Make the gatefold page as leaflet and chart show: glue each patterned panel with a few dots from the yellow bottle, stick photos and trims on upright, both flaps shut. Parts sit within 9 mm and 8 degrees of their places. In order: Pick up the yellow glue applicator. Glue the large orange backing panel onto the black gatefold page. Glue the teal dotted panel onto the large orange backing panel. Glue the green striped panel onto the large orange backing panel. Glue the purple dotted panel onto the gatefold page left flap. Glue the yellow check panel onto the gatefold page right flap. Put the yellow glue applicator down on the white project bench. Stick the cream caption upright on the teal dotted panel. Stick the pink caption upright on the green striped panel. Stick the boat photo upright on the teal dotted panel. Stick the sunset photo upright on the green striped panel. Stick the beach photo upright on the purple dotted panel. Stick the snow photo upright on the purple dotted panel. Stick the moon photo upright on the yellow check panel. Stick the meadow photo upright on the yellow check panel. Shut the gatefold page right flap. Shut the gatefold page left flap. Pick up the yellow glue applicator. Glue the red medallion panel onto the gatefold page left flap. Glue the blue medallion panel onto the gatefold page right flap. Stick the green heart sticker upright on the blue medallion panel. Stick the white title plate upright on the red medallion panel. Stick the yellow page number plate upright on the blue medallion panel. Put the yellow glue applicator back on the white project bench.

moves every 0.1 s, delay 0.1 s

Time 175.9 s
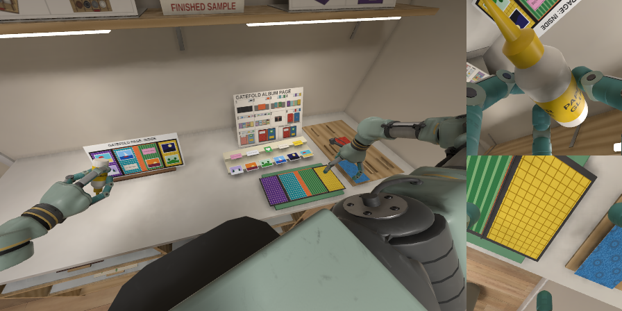C549 R626648358500600500597500522124t500430647i560535646m440535646e627548300 L403600318512537592401499514034t500535647i519491645m485488644e362570202 E471549

L542501499483497465500
L542503499482496466500
L542505499481496466500
L543505499481496467500
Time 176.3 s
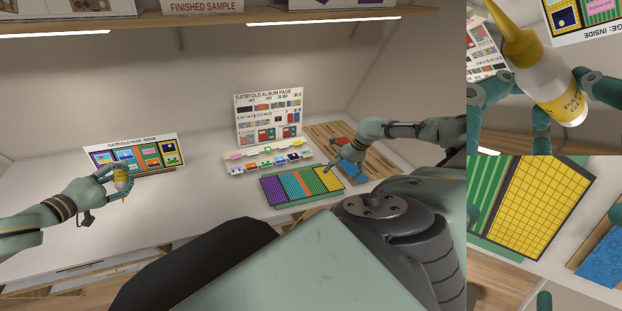C549 R626648358500600500597500522124t500430647i560535646m440535646e627548300 L419602317527548583410543504034t500535647i519491645m485488644e362570211 E471549

L543506499480495468500
L544507499479494469500
L544508500477494469500
L544508500477494470500
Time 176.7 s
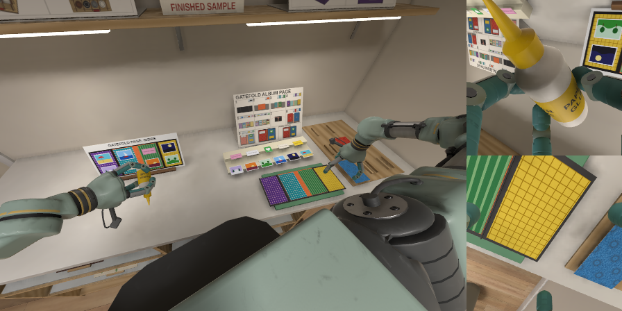C549 R626648358500600500597500522124t500430647i560535647m440535646e627548300 L436605317542555572434574483034t500535647i518491645m485488644e364573223 E471549

L543509500476494471500
L544510499475494472500
L544511499474493472500
L544511499473493473500
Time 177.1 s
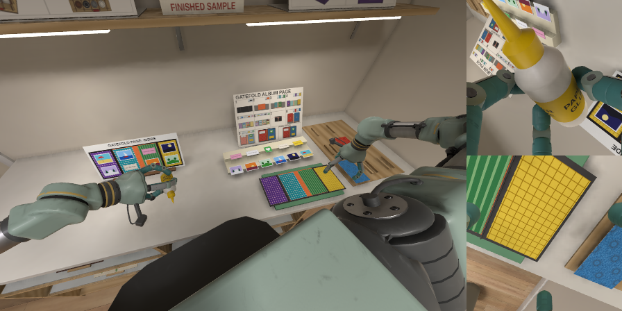C549 R626648358500600500597500522124t500430647i560535646m440535646e627548300 L455610317560557556470581449034t500535647i518491645m485488644e368578234 E471549

L544512499473493474500e517513531
L544512499472494475500
L545514499471494476500
L545515500470494477500
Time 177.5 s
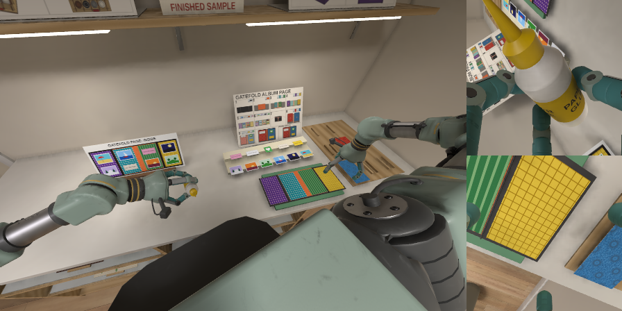C549 R626648358500600500597500522124t500430647i560535646m440535646e627548300 L469614317572554543496566425034t500535647i518491645m485488644e374583245 E471549

L545517499470494478500
L544519500469494478500
L544522499468495479500
L546529499468496480500
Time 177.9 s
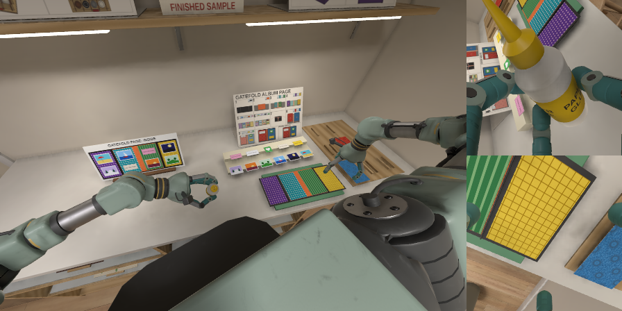C549 R626648358500600500597500522124t500430647i560535646m440535646e627548300 L486621317584547529516529406034t500535647i518491645m485488644e384591254 E471549

L545537499470497482500
L538546499477498487500
L528551499486498492500
L516547498494499497500
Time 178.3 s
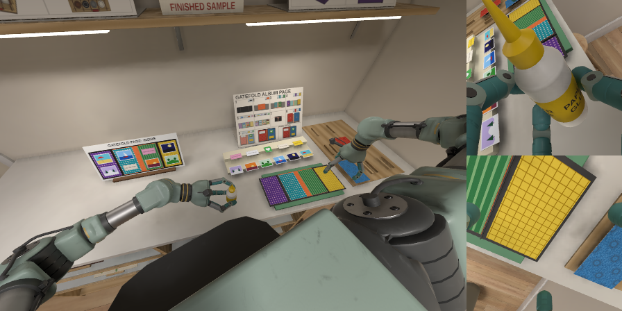C549 R626648358500600500597500522124t500430647i560535646m440535646e627547300 L501637317591538518521495402034t500535647i518491645m485488644e398606257 E471549

L507538498
L501521498
L500509498
hold
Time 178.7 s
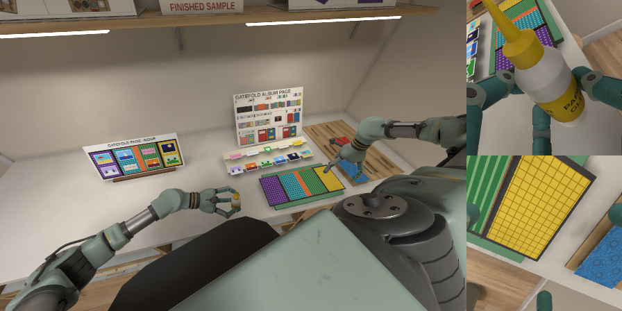C549 R626648358500600500597500522124t500430647i560535646m440535646e627547300 L503648317591538517521493403034t500535647i518491645m485488644e403613254 E471549

hold
hold
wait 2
L498498499
hold
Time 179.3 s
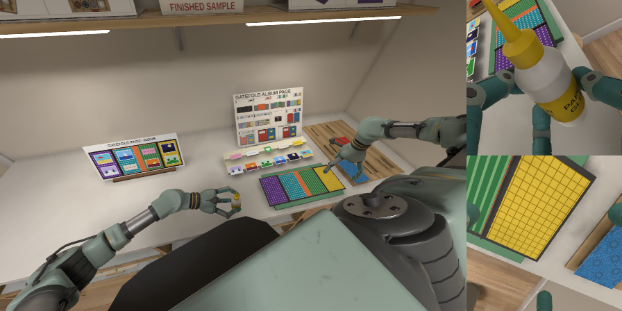C549 R626648358500600500597500522124t500430647i560535646m440535646e627548300 L503648317591538517521494403034t500535647i518491645m485488644e403613254 E471549

L498498499
hold
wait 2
L500511499
L501523499
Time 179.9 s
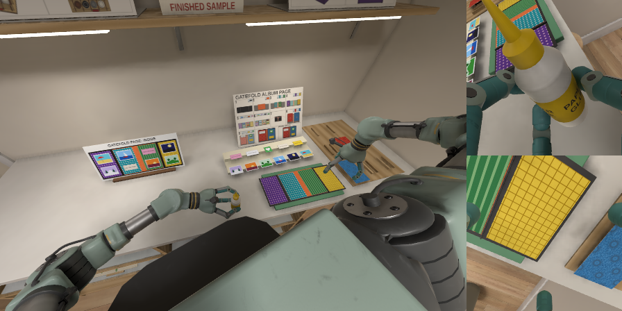C549 R626648358500600500597500522124t500430647i560535646m440535646e627547300 L502649317591538518521494403034t500535647i518491645m485488644e403613254 E471549

L501528498
L501522498
L500516498
L500511498
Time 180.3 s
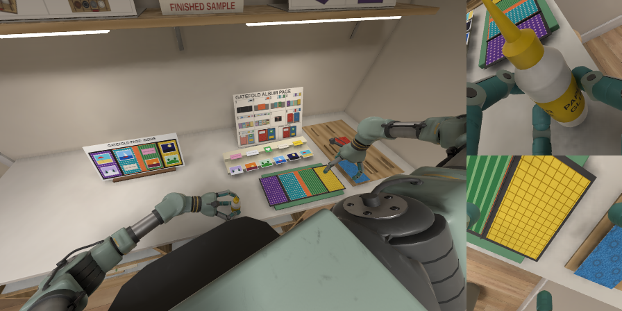C549 R626648358500600500597500522124t500430647i560535646m440535646e627547300 L503657317591538517521494403034t500535647i518491645m485488644e408618252 E471549

L499507498
hold
hold
Lt500482494i497505498m506510496
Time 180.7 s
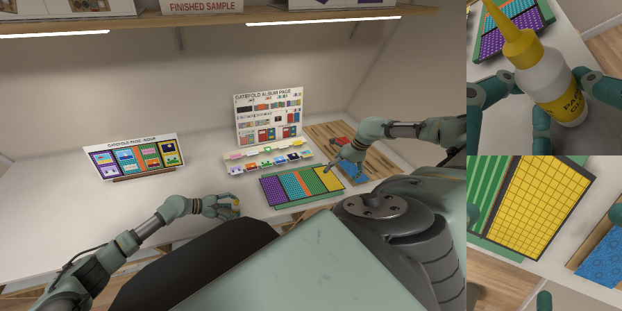C549 R626648358500600500597500522124t500430647i560535646m440535646e627547300 L503660317591538517521494403034t500535647i518491645m485488644e409619251 E471549

Lt500494498i499503499m501505499
Lt500501500i501500500m499500500
Lt500502500i502500500m498500500
Lt500503500i504499500m497499500
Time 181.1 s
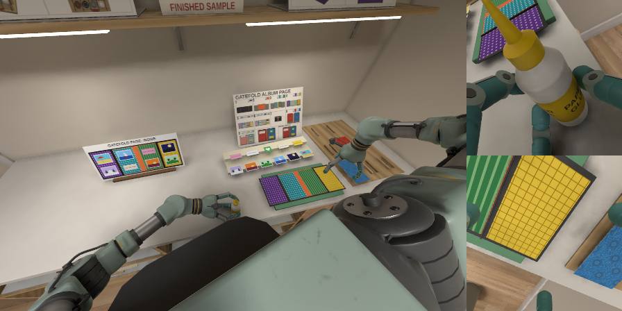C549 R626648358500600500597500522124t500430647i560535646m440535646e627547300 L503660317591538517521494403037t500538647i519490645m484487645e409619251 E471549

Lt500503500i505498500m496498500
L500499499t500505500i511493501m486494501
Lm487495502
Lt500500499i508494502
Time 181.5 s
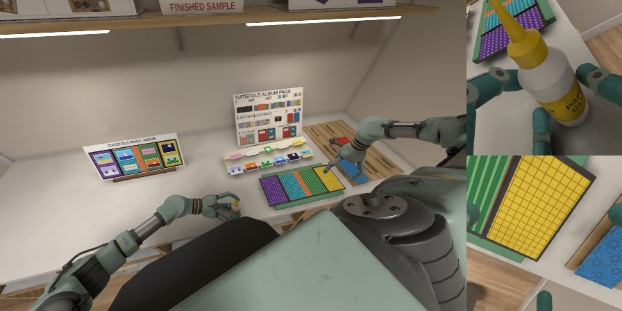C549 R626648358500600500597500522124t500430647i560535647m440535646e627548300 L503660317591538517521494403056t500543647i529485646m473482646e409619251 E471549

Lt500496500m495499501
Lt500501500i507495501m489496501
L499498499t500510500i513492500m480491500
L499497500m477490500
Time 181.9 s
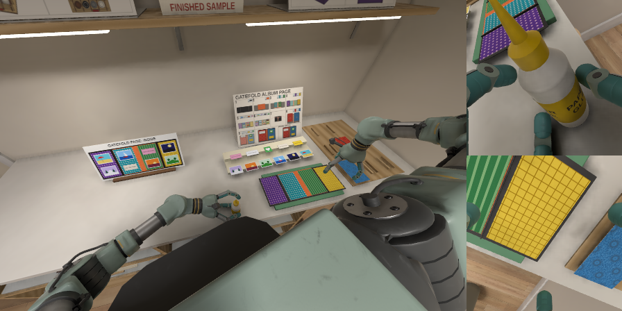C549 R626648358500600500597500522124t500430647i560535646m440535646e627548300 L503659317591538517521494403064t500544647i536480647m470481646e409619252 E471549

L498497500m476489499
L497498500m477490498
L497498500m478491498
L497499501m479492498
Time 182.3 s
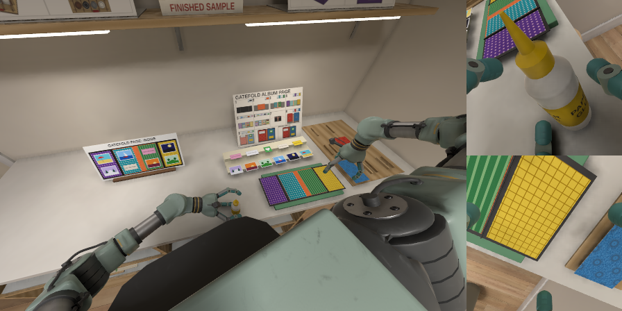C549 R626648358500600500597500522124t500430647i560535646m440535646e627548300 L503658318591538518521494402084t500551646i544475647m459475646e408618253 E471549

L497499501m481492498
L497499500m483493498
L498498500
L497498499
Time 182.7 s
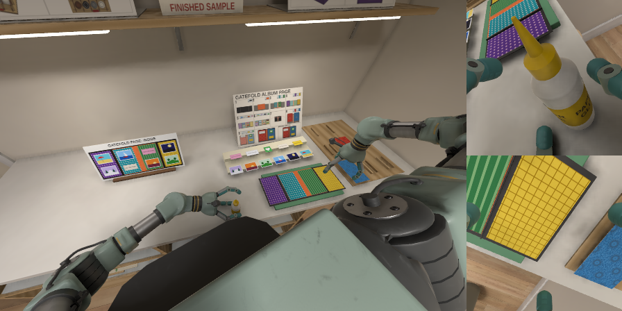C549 R626648358500600500597500522124t500430647i560535646m440535646e627548300 L503656318591538518521494402089t500551646i544475647m452472646e408618253 E471549

L491496498m489496498
L484494496m491497499
L479492495m494498499
L479490494m497500500
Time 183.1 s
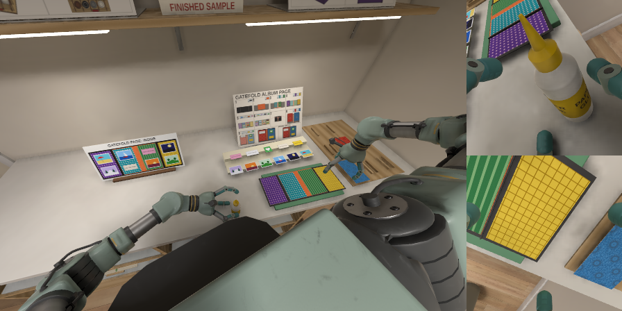C549 R626648358500600500597500522124t500430647i560535646m440535646e627548300 L497655317591538518522494403094t500551646i544475647m444469645e405616251 E471549

L480488495m502502500
L480485495m510504501
L478478495m511504501
L475473494m509503501
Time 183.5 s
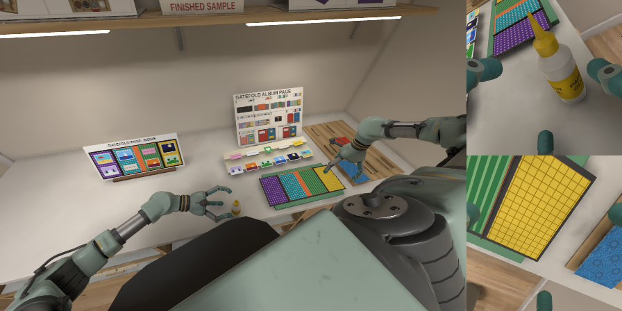C549 R626648358500600500597500522124t500430647i560535646m440535646e627547300 L491650316591538518522494403089t500551646i544475647m451472646e398613249 E471549

L476471494
L480475494
L488483496
hold
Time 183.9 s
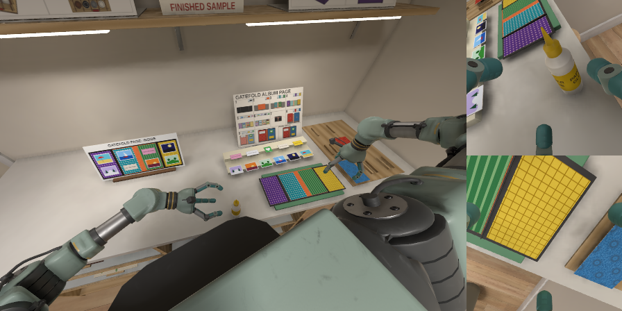C549 R626648358500600500597500522124t500430647i560535646m440535646e627548300 L484641315591538518522494403086t500551646i544475647m455474647e391608246 E471549

hold
hold
hold
hold
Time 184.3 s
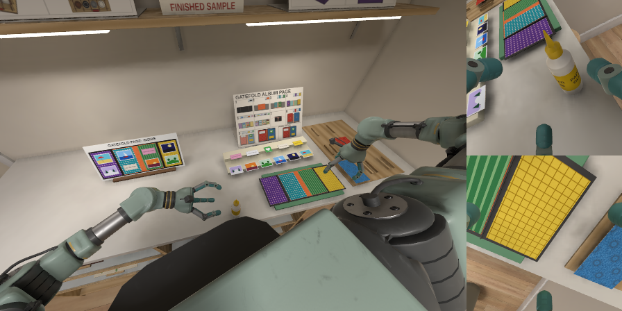C549 R626648358500600500597500522124t500430647i560535646m440535646e627548300 L484641315591538517521493403086t500551646i544475647m455474647e391607246 E471549

Rt500498500i502501500m498501500 L499499498
Rt500494501i505503501m495503501
Rt500493501i508505501m492505501
Rt500492500i508505500m492505500
Rt500494499
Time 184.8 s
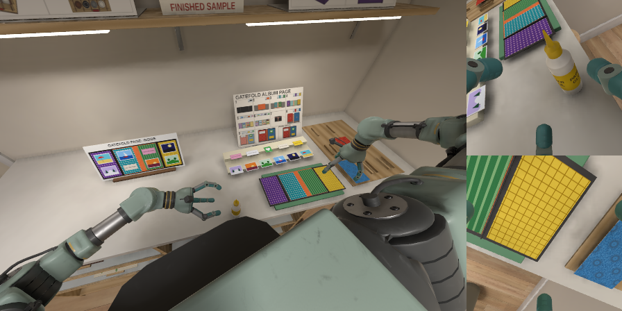C549 R626648358500600500597500522142t500422648i569540647m431540647e627548300 L483641315591538517521493403086t500551646i544475647m455474647e391608246 E471549

Rt500496499
Rm499500500
hold
R499497499t500505500i496498500m504497500
R495489503500495500500t500513500i490494500m511494500
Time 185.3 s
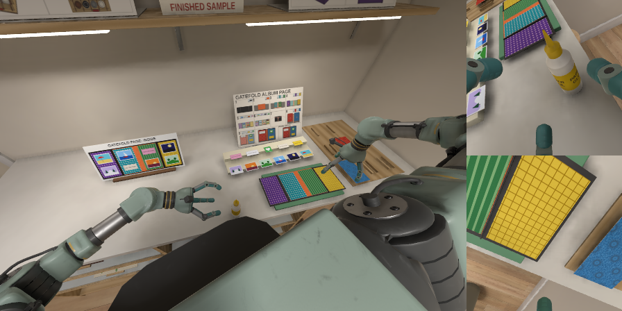C549 R626648358500600500597500522142t500419647i570541647m430540647e627548300 L483641315591538517521493403086t500551646i544475647m455474647e391608246 E471549

R490481508500488500500i490494500m510494500
R485479512501477499500t500510500i491494500m510495500
R482484515501469499500t500506500i491494500m510494500
R481490516500465499500t500505500i491494500m510494500
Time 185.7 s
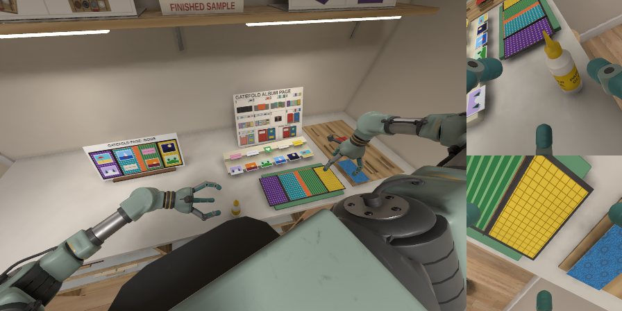C549 R623643361501600501592499540119t500432647i559534647m442534647e627547300 L483641315591538517521494403086t500551646i544475647m455474647e391608246 E471549

R480494517500464499500t500504500i491495500m510494500
R481495517500463498500t500506500i490495500m510494500
R480496517500463498500t500507500i490495500m510494500
R480496517499463499500t500508500i490495500m510494500
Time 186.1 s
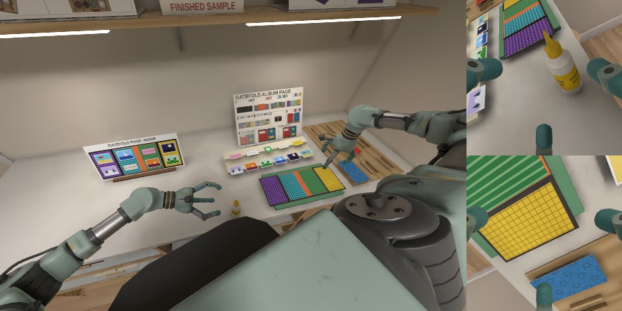C549 R616641368502600501564498577097t500439647i548527647m454527647e625552305 L483641315591538517521493403086t500551646i544475647m455474647e391608246 E471549

R480496517499463499500t500509500i490494497m510494495
R480496517499463499500t500509500i490494493m510494491
R480497517500464499500t500508500i490494489m511494487
R480498517500464498500t500510497i493496490m504498494
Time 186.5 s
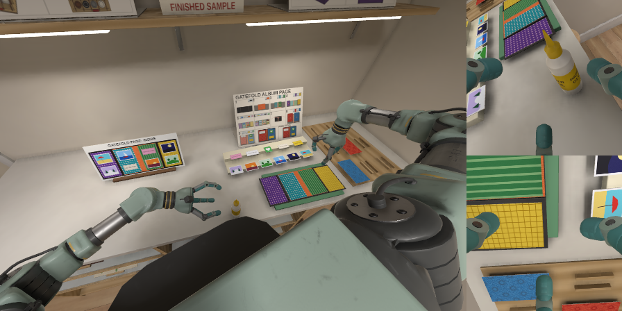C549 R608640375503600501516499599066t500451647i533519641m469518639e621557310 L484641314591538517521494403086t500551646i544475647m455474647e391608246 E471549

R479498518500463498500t500512492i496498494m503498494
R479498518499463498500t500512489i497498496m501499497e483513520
R480498518499463499500t500510490i499499499m500500499
R480497518499463499500t500508498i493496496m507496497
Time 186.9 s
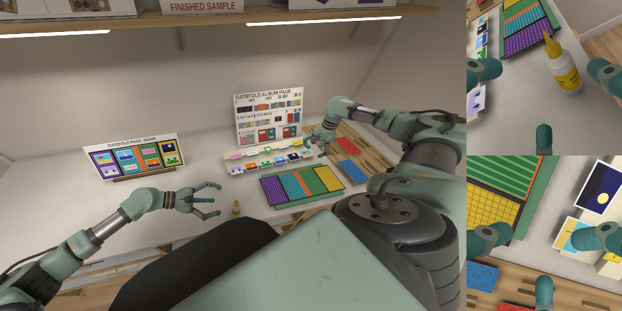C549 R601640382504600501476500597051t500464638i528517634m472516633e616561316 L484641314591538517521494403086t500551646i544475647m455474647e391608246 E471549

R479498517499463498500t500498503i499500499m501500500
R479499517499463498500t500499499m500500499
R479499517498464498500t500500496
R480499518498464498500
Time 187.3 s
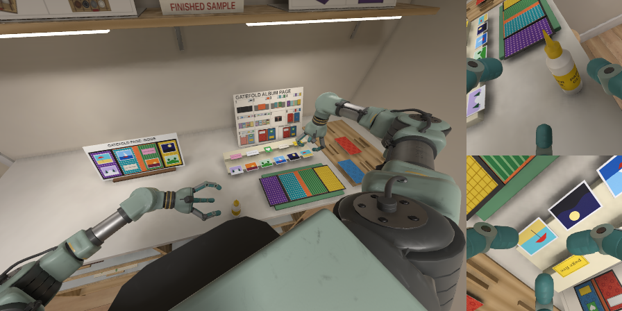C549 R594640389505600501434502575047t500466637i526516632m473515632e609565322 L484641314591538517521494403086t500551646i544475647m455474647e391608246 E471549

R479499518498463498500i501500500
R479500518498463498500t500500499
R479501517498463498500t500500499
R479501517498464499500
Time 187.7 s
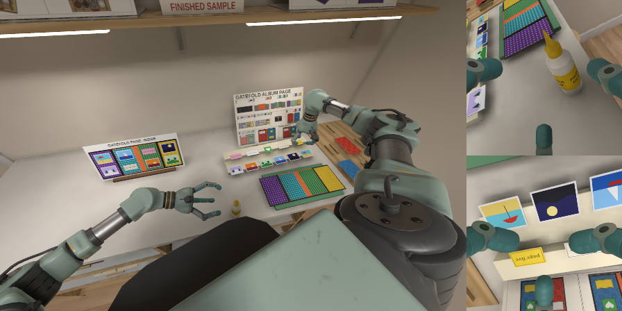C549 R586641397507600501406506532048t500468633i527516633m472516632e601569329 L484641314591538517521494403086t500551646i544475647m455474647e391608246 E471549

R479502517498463499500
R479504518498463498500
R479508518499465498500
R481513515499474498500
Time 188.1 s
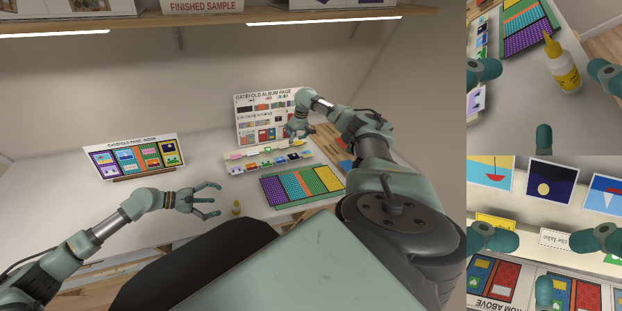C549 R579642403508600501401508492048t500468633i528516633m472516632e590573335 L484641314591538517521494403086t500551646i544475647m455474647e391607246 E471549

R486517511500485499500
R492513505
R498505500500498500500
R500499498
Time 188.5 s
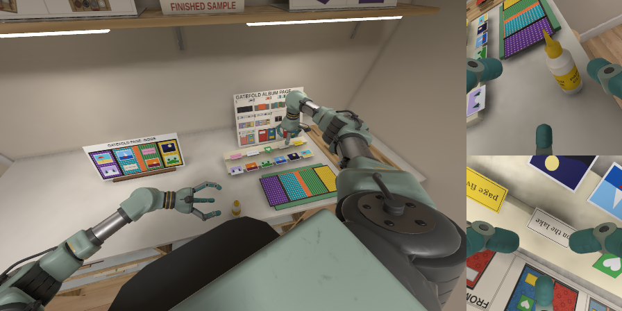C549 R575648407508600502404509473048t500468633i528516633m472516632e584576337 L484641314591538517521493403086t500551646i544475647m455474647e391607246 E471549

hold
hold
R499511498501500500500
R499523497
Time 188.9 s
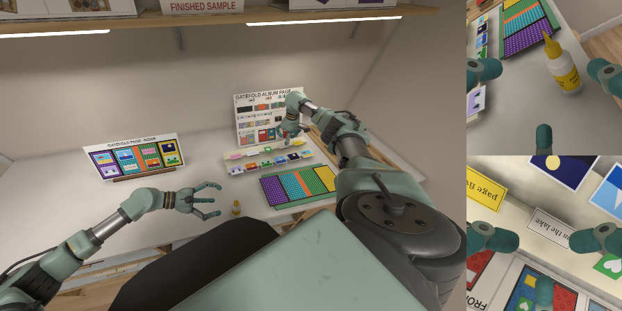C549 R575648407508600502404508473048t500468633i528516633m472516632e583577337 L484641314591538517521494403086t500551646i544475647m455474647e391607246 E471549

R499527497
R499520497
R499514498
R499512497
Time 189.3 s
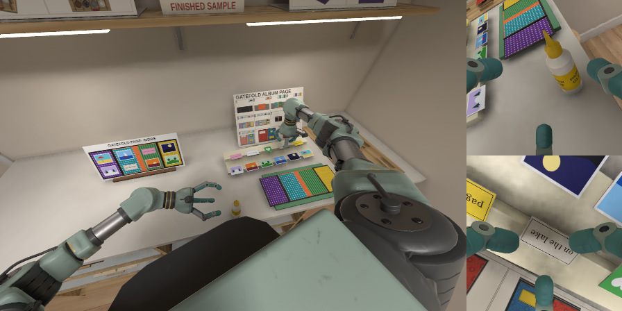C549 R575657407508600502404508473048t500468633i528516633m472516632e579581337 L484641314591538517521493403086t500551646i544475647m455474647e391607246 E471549

R500507497
R500502497
hold
Rm500500501
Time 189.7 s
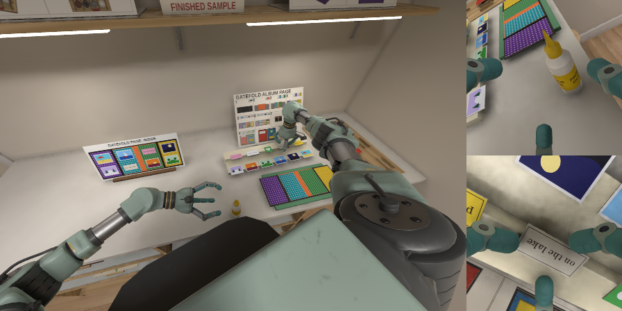C549 R575660407508600502404508473048t500468633i528516633m473516632e578582338 L484641314591538517521494403086t500551646i544475647m455474647e391607246 E471549

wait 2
Rt500508500i493496500m507496501
Rt500511500i490494500m510494501
Rt500510500i490494500m510494500
Rt500505500i498499500m505497500
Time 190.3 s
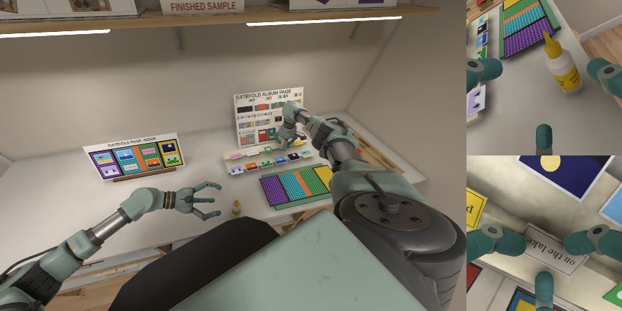C549 R575660407508600502404508473031t500477633i522513633m480511633e578582338 L484641314591538517521494403086t500551646i544475647m455474647e391608246 E471549

R500499498501500499500t500503500i500500499m503498500
Ri501501499m501500499
Rt500498500i497498499m502499499
R500499498500500500500t500498499i496498499m502499499
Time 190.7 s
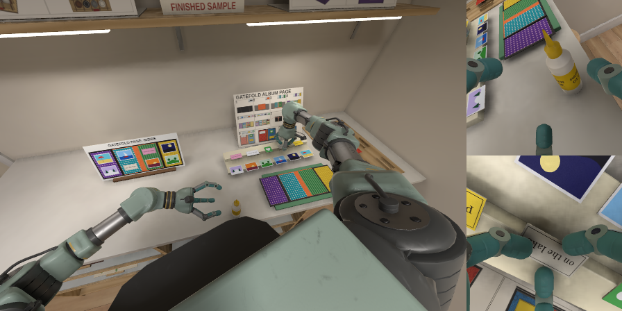C549 R574660407509600503404509473029t500480633i523513633m482511632e579582337 L484641314591538517521493403086t500551646i544475647m455474647e391608246 E471549

Ri495498499m503498499
hold
Rm503499499
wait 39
R501495498
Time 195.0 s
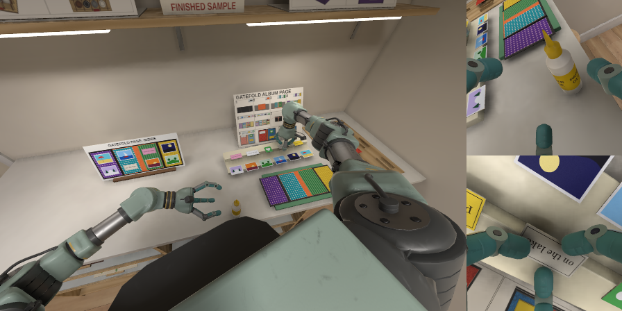C549 R574660407508600503404509473030t500478632i522512633m481510633e578582338 L484641314591538517521494403086t500551646i544475647m455474647e391608246 E471549

R501489499
R500480499
R499471498e509485501
R499465497e511482501
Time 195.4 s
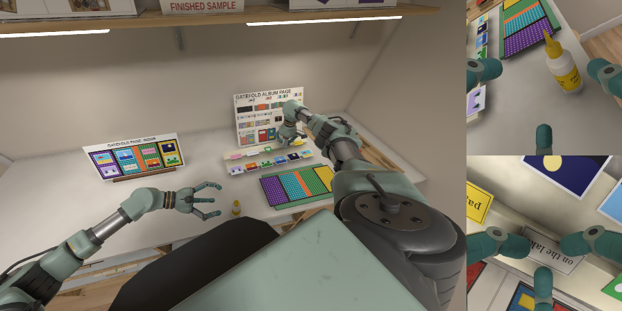C549 R574655407509600503404509473029t500478632i521511633m481510633e581579337 L484641314591538517521493403086t500551646i544475647m455474647e391607246 E471549

R500462497i497499499
R499469497
R499481498
hold
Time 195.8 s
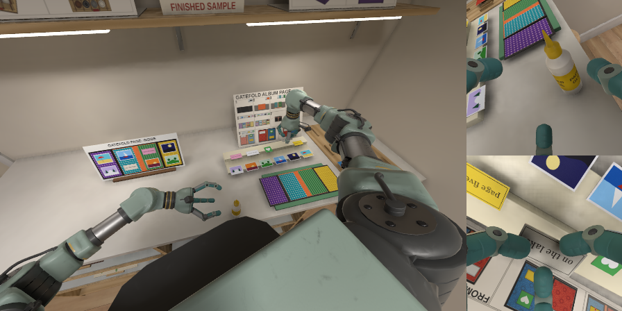C549 R575644407509600503404509473029t500478632i521511633m481510633e586574337 L484641314591538517521494403086t500551646i544475647m455474647e391608246 E471549

hold
hold
hold
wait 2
R500497497
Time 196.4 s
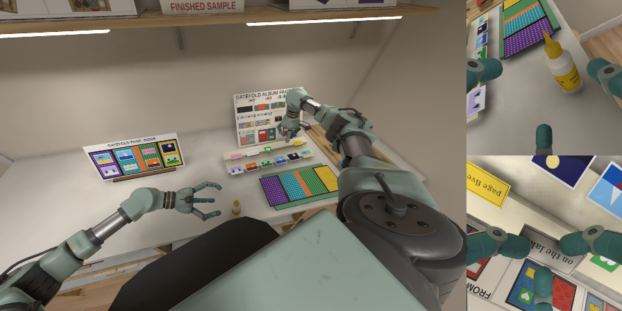C549 R574644407509600503404509473029t500478632i521511633m481510633e586574337 L484641314591538517521494403086t500551646i544475647m455474647e391608246 E471549

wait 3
R499498498
hold
hold
R499488489
R500480478
